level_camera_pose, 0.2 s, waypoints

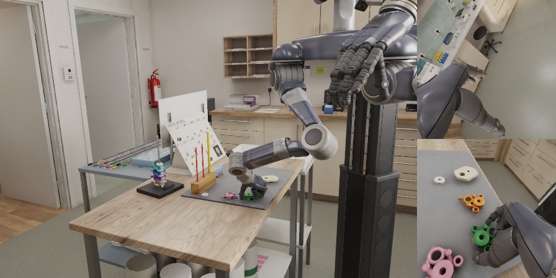R 152 541 1281, -18 90 39, 91 0 41, 40, tips 15 9 124, 15 85 125, 6 44 74, -10 40 67, -21 39 60. L 259 67 576, 0 100 0, 92 0 40, 96, tips 15 12 123, 21 -106 124, 4 -106 125, -13 -107 122, -28 -104 102. Base. Camera 565, -1 23 97, 100 4 0
R538635570482590539591500541040t500500500i500500500m500500500r500500500l500500500 L565517394500600500592500540096t500500500i500500500m500500500r500500500l500500500 B500500500

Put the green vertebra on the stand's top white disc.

R538635570482591539591500541036t500505500i500496500
